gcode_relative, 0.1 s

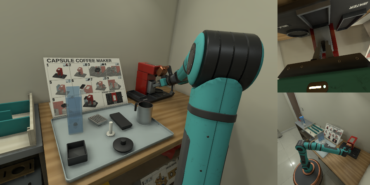R 631 -530 961, 86 -1 -50, 1 100 0, 12. Camera 28 239 1250, 66 -67 -34, -68 -73 9

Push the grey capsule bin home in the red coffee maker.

G91 G1 X5.1 Y-0.1 Z-0.1 A-0.1 B-2.9 C0.0 S9.2
